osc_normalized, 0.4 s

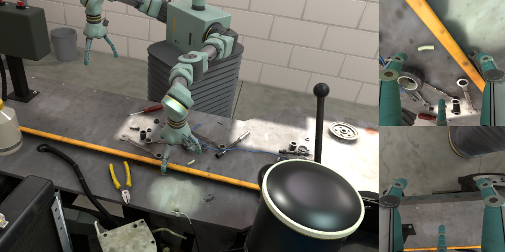R 507 -107 120, 0 0 -100, 0 100 0, 142, tips 0 -82 147, 71 41 147, -71 41 147. L 558 510 26, -15 -13 -98, 90 39 -19, 142, tips 0 82 147, 70 -41 146, -71 -41 146. Camera 1146 1161 796, -56 -57 -60, -75 65 9

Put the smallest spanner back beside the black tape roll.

[0.000, 0.000, 0.000, 0.000, 0.000, 0.000, -1.00, 0.000, 0.000, 0.000, 0.000, 0.000, 0.000, 0.000, 0.000, 0.000, 0.038, 0.038, 0.074, 0.085, -0.033, -0.014, -0.83, 0.000, -0.065, -0.003, -0.061, 0.036, 0.001, 0.061, 0.035, 0.001]
